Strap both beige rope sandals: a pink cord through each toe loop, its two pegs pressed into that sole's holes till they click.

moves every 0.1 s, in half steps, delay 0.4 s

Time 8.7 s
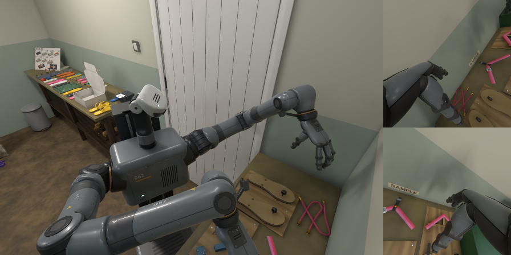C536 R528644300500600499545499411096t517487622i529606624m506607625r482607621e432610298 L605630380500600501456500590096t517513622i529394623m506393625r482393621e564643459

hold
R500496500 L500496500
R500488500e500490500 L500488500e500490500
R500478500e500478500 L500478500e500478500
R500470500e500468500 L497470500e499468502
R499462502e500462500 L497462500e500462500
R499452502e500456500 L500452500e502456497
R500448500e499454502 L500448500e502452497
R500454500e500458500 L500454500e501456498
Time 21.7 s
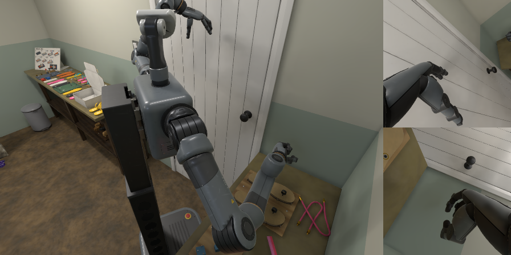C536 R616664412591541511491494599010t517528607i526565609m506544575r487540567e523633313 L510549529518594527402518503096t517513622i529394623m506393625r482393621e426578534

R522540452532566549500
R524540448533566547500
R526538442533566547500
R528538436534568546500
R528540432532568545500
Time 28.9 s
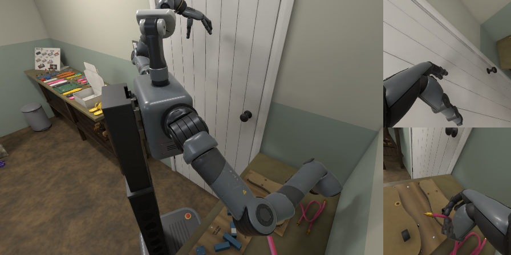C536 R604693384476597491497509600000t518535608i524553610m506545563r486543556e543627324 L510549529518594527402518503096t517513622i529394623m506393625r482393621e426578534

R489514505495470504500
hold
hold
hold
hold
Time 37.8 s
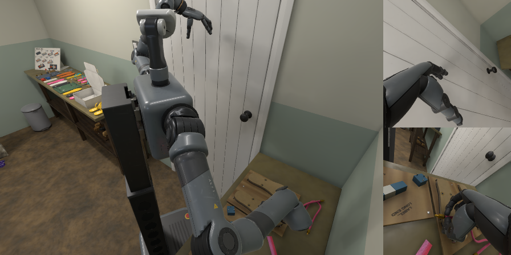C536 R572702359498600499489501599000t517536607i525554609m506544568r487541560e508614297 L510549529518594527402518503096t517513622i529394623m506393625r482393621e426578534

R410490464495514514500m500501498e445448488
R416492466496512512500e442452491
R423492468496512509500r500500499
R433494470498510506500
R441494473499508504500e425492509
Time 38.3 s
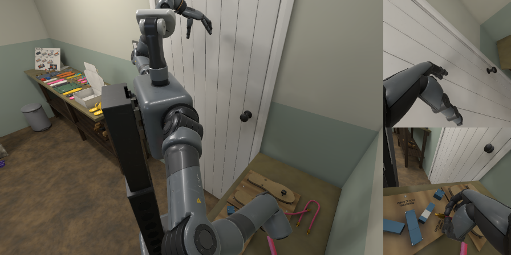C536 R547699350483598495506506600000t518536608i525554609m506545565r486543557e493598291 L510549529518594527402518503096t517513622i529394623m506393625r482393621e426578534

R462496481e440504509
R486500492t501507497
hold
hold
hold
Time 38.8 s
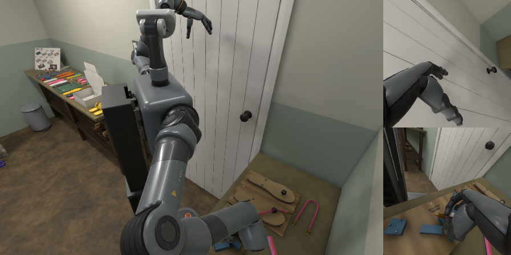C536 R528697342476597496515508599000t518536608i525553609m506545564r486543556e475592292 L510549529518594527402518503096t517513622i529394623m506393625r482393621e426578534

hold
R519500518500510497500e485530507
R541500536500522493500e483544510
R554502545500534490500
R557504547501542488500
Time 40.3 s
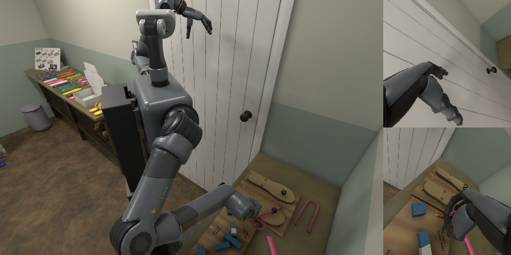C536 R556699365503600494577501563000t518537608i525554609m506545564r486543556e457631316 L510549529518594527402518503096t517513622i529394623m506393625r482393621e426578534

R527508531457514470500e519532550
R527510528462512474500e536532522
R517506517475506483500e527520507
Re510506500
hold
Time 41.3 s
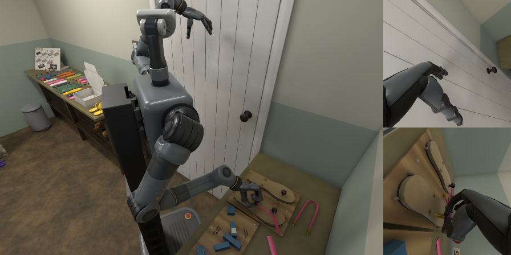C536 R568700375535574442589493544000t518537608i525554609m506545564r486543556e456648345 L510549529518594527402518503096t517513622i529394623m506393625r482393621e426578534

hold
hold
hold
hold
hold
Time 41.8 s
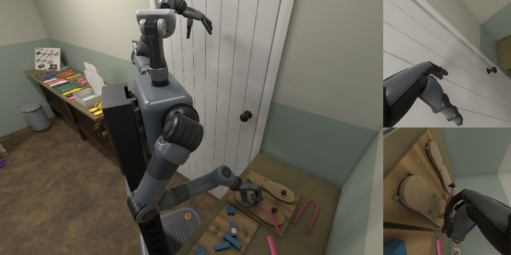C536 R568700375535574442589493544000t518537608i525554609m506545564r486543556e456648345 L510549529518594527402518503096t517513622i529394623m506393625r482393621e426578534

hold
R500500503500500497500
R502504504496500495500e509502491
R504508505495500494500e516504484
R502508504496500495500e516506484
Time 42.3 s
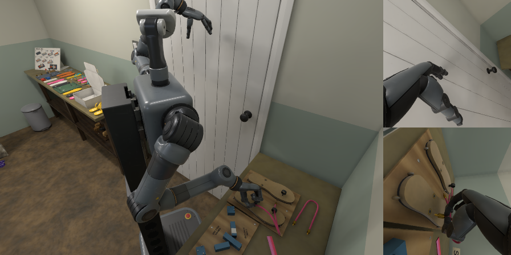C536 R568700374535574442589493544000t518537608i525554609m506545564r486543556e456648345 L510549529518594527402518503096t517513622i529394623m506393625r482393621e426578534

R502508504496500495500e514504488
R500508503e510502492
R499506502498500499500
R498504503498500499500
R497502505
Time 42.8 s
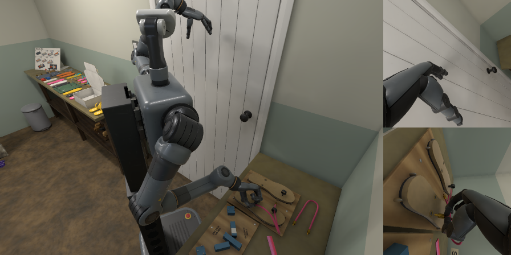C536 R569701375538571440589490544000t518537608i525554609m506545564r486543556e459649342 L510549529518594527402518503096t517513622i529394623m506393625r482393621e426578534

R496502502t500506497
R494502501t500504498i500496498
R495500504t500503499i500497499m500499501r500500501
R495500504m500499502r500499502
R495500504i500497498m500499503r500499503
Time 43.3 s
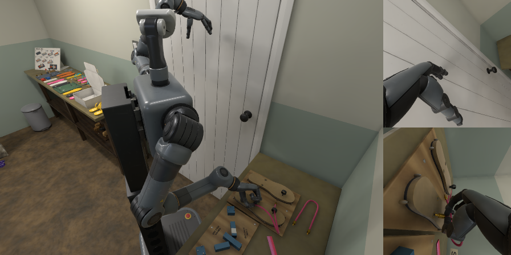C536 R568702376539569439589489545000t518537608i525554609m506545564r486543556e460649341 L510549529518594527402518503096t517513622i529394623m506393625r482393621e426578534

R493500503i500496498
R501500498t501504498
hold
Rm500500499r500500499
hold
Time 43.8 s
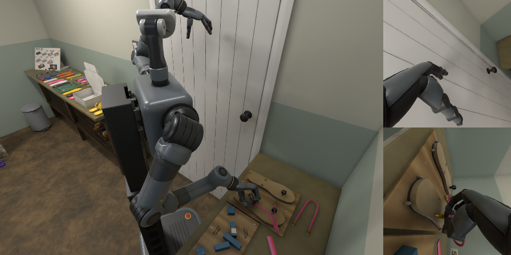C536 R567702377539569439589489545000t517537608i525554609m506544566r487542559e459649342 L510549529518594527402518503096t517513622i529394623m506393625r482393621e426578534

hold
R500500500
R500502500498500499500
R497502500496500495500m500500501r500500501
R493502503494498491500
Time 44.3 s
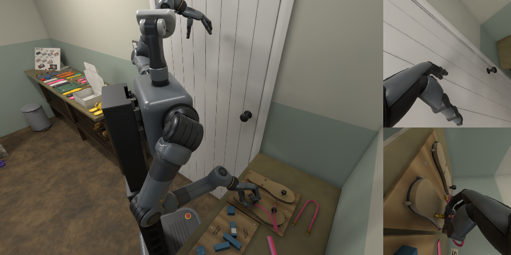C536 R567702377539569439589489545000t517537608i524553609m506544566r487542559e459649342 L510549529518594527402518503096t517513622i529394623m506393625r482393621e426578534

R492502504494498491500
R492502504497496493500
R492500504499496494500t502505498i500495497m500500499
R489500505501494496500m500500498r500501499
R489500505504494498500t502506497i500494496r500501498
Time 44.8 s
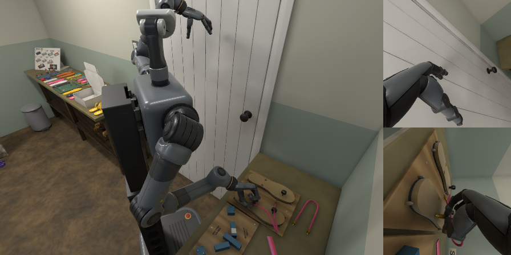C536 R567702377543565437588487545000t516537608i525553609m506544567r487542559e459648341 L510549529518594527402518503096t517513622i529394623m506393625r482393621e426578534

R489500505504494498500t502506497i500493496m500501498
R489500505504494498500r500500498
R489500505504494498500
R488502504m500500499
R489502502501496498500
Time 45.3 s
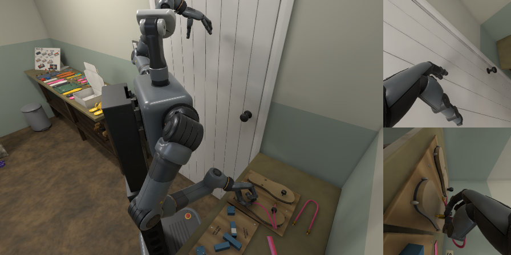C536 R565701379549563440585482549000t516538607i525554610m506544565r486543558e459647337 L510549529518594527402518503096t517513622i529394623m506393625r482393621e426578534

Rt502504498i500495497m500499500r500500501
Rm500499502r500500502
Rm500499503
Rm500500503r500499502
R501502498r500499502
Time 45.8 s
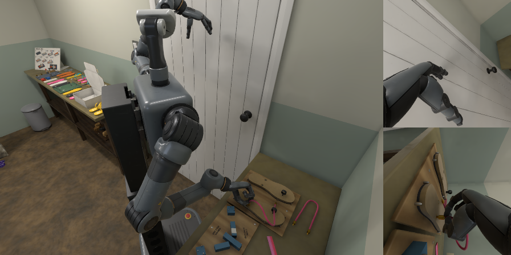C536 R563701380552564443583479552000t516538607i524553609m506545563r486542557e458645334 L510549529518594527402518503096t517513622i529394623m506393625r482393621e426578534

R500508497
R500514497m500500501
R498516496
R501512496
R502512497
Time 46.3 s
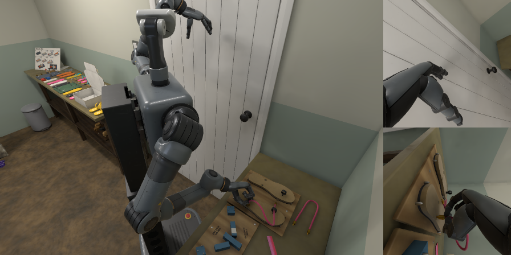C536 R563701380552564443583479552000t516538607i525553609m506544567r487541560e458645334 L510549529518594527402518503096t517513622i529394623m506393625r482393621e426578534

R501512498
R502512497i500499500m500500499r500500499
R505512496
R504512498
R504512498m500500501r500500501
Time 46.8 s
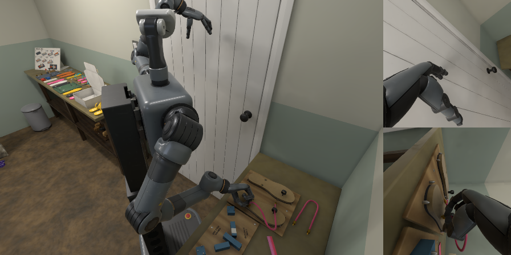C536 R562705379552564443583479552000t517539606i524550607m506544568r487541560e459645334 L510549529518594527402518503096t517513622i529394623m506393625r482393621e426578534

hold
hold
hold
R503502500
hold
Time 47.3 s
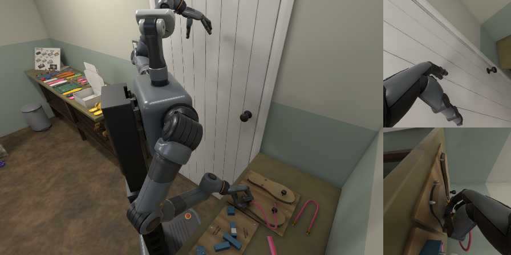C536 R562706380552564443583479552000t517539606i524550607m506544567r487541560e460646334 L509549529518594527402518503096t517513622i529394623m506393625r482393621e426578534

R503502500
hold
R500500500
hold
Ri500498500
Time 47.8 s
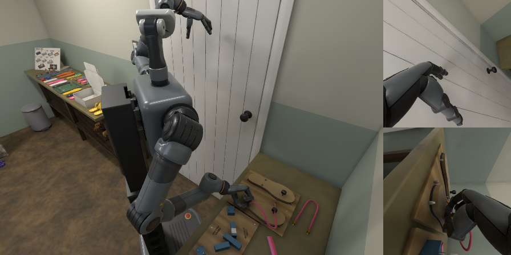C536 R562706380552564443583479552000t517539606i524550607m506544568r487541560e460646334 L510549529518594527402518503096t517513622i529394623m506393625r482393621e426578534

Rm500500499r500500499
R500500500
Rt501503499i500498499
Rt501504499m500500499
Ri500497499m500500499r500501499
hold
R501504498t501502499i500500499
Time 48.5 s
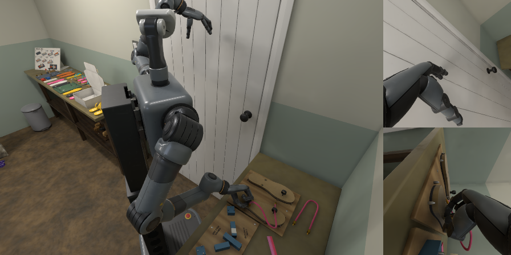C536 R562706380552564443583479552000t517539607i524550608m506544567r487541560e459646334 L510549529518594527402518503096t517513622i529394623m506393625r482393621e426578534

R505508496t500496500i500506500m500500504r500499503
R505510496t500491500i501512501m500500506r500498507
Rt500490501i501514503m500500506
Ri501514504m500500506r500499505
Ri501512504
Ri501509504m500500502
Rt501498501
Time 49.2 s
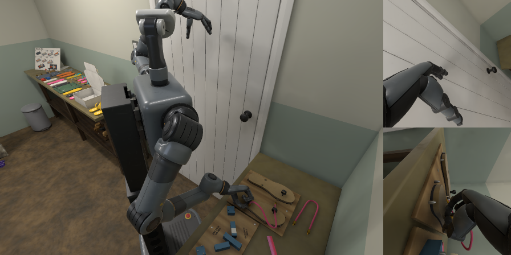C536 R562707379552564443583479552000t517534607i525554605m506544571r487541563e460646334 L509549529518594527402518503096t517513622i529394623m506393625r482393621e426578534

Rt501499501i500504502
Rt501502500i500499501m500500499r500500499
Rt501506498i500496499m500500497r500500497
Rt501506498i500495499
R502504497m500500497r500500497
R502500497m500500497r500500497
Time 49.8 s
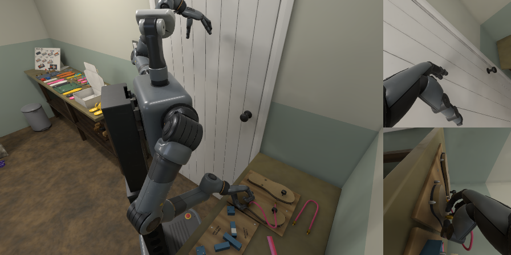C536 R562707379552564443583479552008t517530608i526564607m506544574r487540565e460646334 L509549529518594527402518503096t517513622i529394623m506393625r482393621e426578534

R504496498m500500497
R506492499500500500500t500505498m500500497r500500497
R506486499t499497501i500503503m500500505r500500505
R504486498t499496501
R504486498i500503502
R504484498
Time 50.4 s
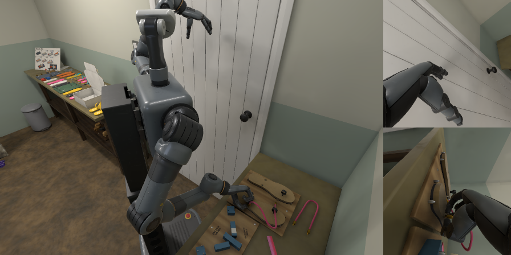C536 R563706379552564443583479552002t518534606i525560607m506544569r487540561e460646334 L510549529518594527402518503096t517513622i529394623m506393625r482393621e426578534

R503490500502500501500
R501496498
hold
R500500500
hold
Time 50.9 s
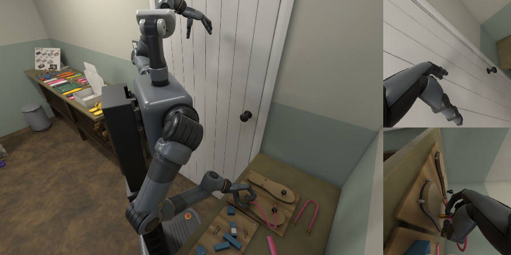C536 R564702379552565444583479552007t517530607i525563609m506544575r487540566e459645334 L510549529518594527402518503096t517513622i529394623m506393625r482393621e426578534

R497500500497502500500
R493498500496504502500
R492498501498504503500
hold
hold
hold
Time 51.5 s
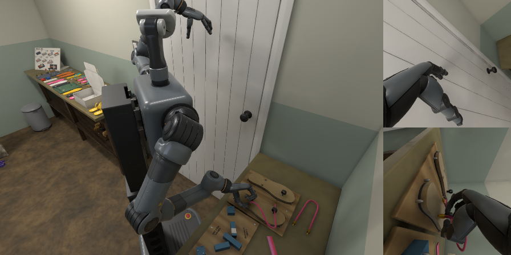C536 R563702379551564443583480552007t517530607i525563609m506544575r487540566e458645335 L510549529518594527402518503096t517513622i529394623m506393625r482393621e426578534

R500498500t500504500i499496500
Rt500506500i499495500
Ri499495500
Ri499495500
Rt500502500i499495500
Ri500500499
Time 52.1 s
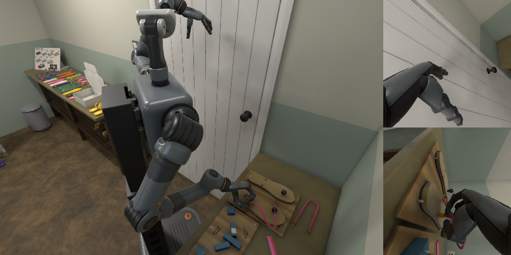C536 R562702379549564442584481551005t517531607i525561609m506544575r487540566e457645336 L510549529518594527402518503096t517513622i529394623m506393625r482393621e426578534

Rt500503500
Rt500504500i500502500
Rt500504500
Rt500504500
Rt500504500
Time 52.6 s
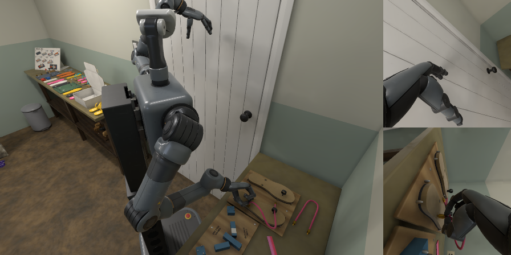C536 R562702379549564442584481551000t517536607i525556609m506544575r487540566e457645336 L510549529518594527402518503096t517513622i529394623m506393625r482393621e426578534

Rt500504500
Rt500504500
Rt500500499i500499499
R502500501502496497500t501503498i500496498m500500499
R504502505506490495500t501504497i500494497m500500497r500500497
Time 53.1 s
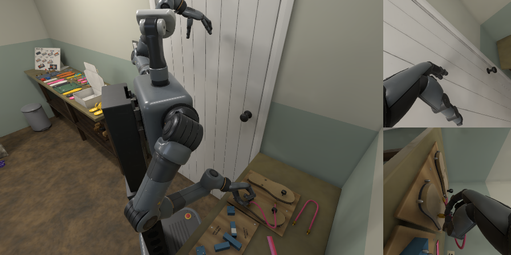C536 R562702379549564442584481551000t517542608i525557609m506544575r487540566e457645336 L510549529518594527402518503096t517513622i529394623m506393625r482393621e426578534

R503504502506492495500
R502502501t501505497i500495498m500500497r500500497
R502502501500498500500t502506497m500500497r500500497
Ri500495498m500500497r500500497
Rt502506497m500500497
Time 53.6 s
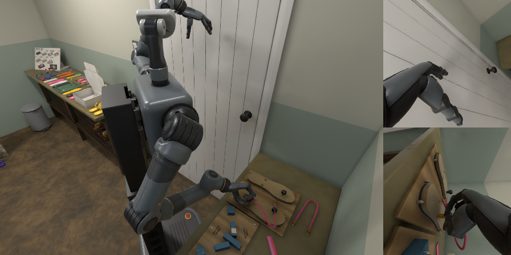C536 R563702379554565446581478554000t517542608i525555608m506544573r487540565e459644332 L510549529518594527402518503096t517513622i529394623m506393625r482393621e426578534

Rm500500497r500500497
R501502498i500496498m500500497
Rt502506497m500500497r500501497
Rm500500497
hold
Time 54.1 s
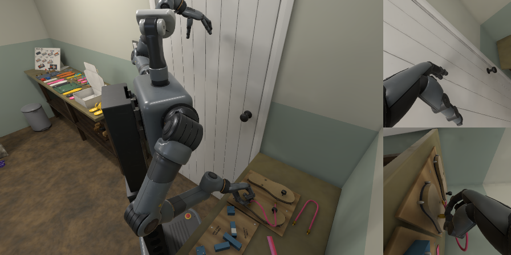C536 R563702380555565447581477554000t516543607i525553608m506544569r487540561e459644332 L510549529518594527402518503096t517513622i529394623m506393625r482393621e426578534

Rm500501498r500501499
hold
Rr500501499
Rt501501498i500499499m500499502r500500502
Rt501492500i501505500m500498507r500499505
Rt501486501i501509501m500500508
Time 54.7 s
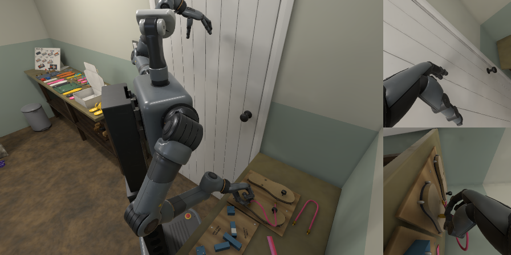C536 R563702380555565447581477554000t516544607i525553608m506545563r487542557e459644332 L510549529518594527402518503096t517513622i529394623m506393625r482393621e426578534

Rt501486502i501510502m500501507r500499506
Rt500491501i501509502m500500506r500499506
Ri500504501
Ri500501500
Ri500499500
R500498500
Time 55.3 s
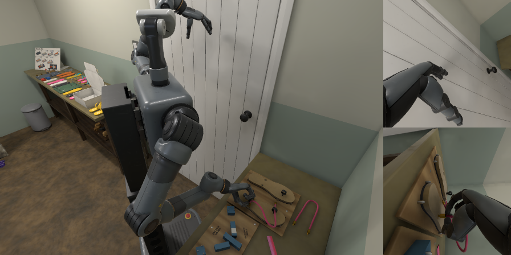C536 R563702380554565447581477554005t517531608i525562609m506545572r487541563e459644332 L510549529518594527402518503096t517513622i529394623m506393625r482393621e426578534

R502498501500502500500
R503498500499504502500
hold
R504500498496504502500
R507500497496506502500
